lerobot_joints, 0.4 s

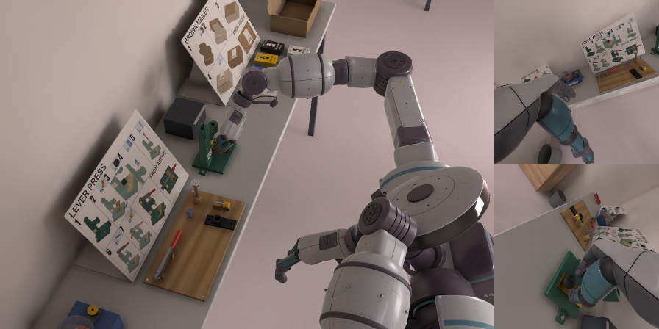R joints 104 91 -70 100 121 -54 -87, 672 -564 35, 43 -11 -90, 24 97 0, 17, tips 21 32 153, 23 85 155, 8 54 93. L joints 161 45 -63 141 110 -107 99, 392 88 346, 0 0 -100, -100 0 0, 119, tips 21 14 152, 30 -130 154, 6 -130 154. Torso joints 279. Base. Camera 497 734 1460, 4 -65 -76, -100 -6 -1
{"right_j1.pos": 104.5, "right_j2.pos": 91.3, "right_j3.pos": -70.2, "right_j4.pos": 100.2, "right_j5.pos": 120.9, "right_j6.pos": -54.1, "right_j7.pos": -86.6, "right_grip.pos": 15, "right_thumb_x.pos": 21.2, "right_thumb_y.pos": 31.7, "right_thumb_z.pos": 153.0, "right_index_x.pos": 22.5, "right_index_y.pos": 84.8, "right_index_z.pos": 154.6, "right_middle_x.pos": 8.4, "right_middle_y.pos": 54.0, "right_middle_z.pos": 92.8, "left_j1.pos": 160.9, "left_j2.pos": 45.0, "left_j3.pos": -62.5, "left_j4.pos": 141.5, "left_j5.pos": 109.7, "left_j6.pos": -107.1, "left_j7.pos": 99.1, "left_grip.pos": 100, "left_thumb_x.pos": 21.5, "left_thumb_y.pos": 13.6, "left_thumb_z.pos": 151.9, "left_index_x.pos": 29.9, "left_index_y.pos": -129.6, "left_index_z.pos": 153.6, "left_middle_x.pos": 5.8, "left_middle_y.pos": -130.2, "left_middle_z.pos": 154.5, "t1.pos": 279.0, "forward.pos": 0.0, "left.pos": 0.0, "turn_left.pos": 0.0}

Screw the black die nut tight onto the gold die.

{"right_j1.pos": 103.6, "right_j2.pos": 94.3, "right_j3.pos": -70.3, "right_j4.pos": 104.1, "right_j5.pos": 121.3, "right_j6.pos": -52.3, "right_j7.pos": -85.7, "right_grip.pos": 6, "right_thumb_x.pos": 21.0, "right_thumb_y.pos": 31.6, "right_thumb_z.pos": 153.0, "right_index_x.pos": 22.1, "right_index_y.pos": 84.7, "right_index_z.pos": 154.6, "right_middle_x.pos": 8.0, "right_middle_y.pos": 54.5, "right_middle_z.pos": 92.4, "left_j1.pos": 160.8, "left_j2.pos": 45.2, "left_j3.pos": -62.4, "left_j4.pos": 141.5, "left_j5.pos": 109.8, "left_j6.pos": -107.1, "left_j7.pos": 99.0, "left_grip.pos": 100, "left_thumb_x.pos": 21.5, "left_thumb_y.pos": 13.6, "left_thumb_z.pos": 151.9, "left_index_x.pos": 29.9, "left_index_y.pos": -129.6, "left_index_z.pos": 153.6, "left_middle_x.pos": 5.8, "left_middle_y.pos": -130.2, "left_middle_z.pos": 154.5, "t1.pos": 279.0, "forward.pos": 0.1, "left.pos": 0.0, "turn_left.pos": 0.0}
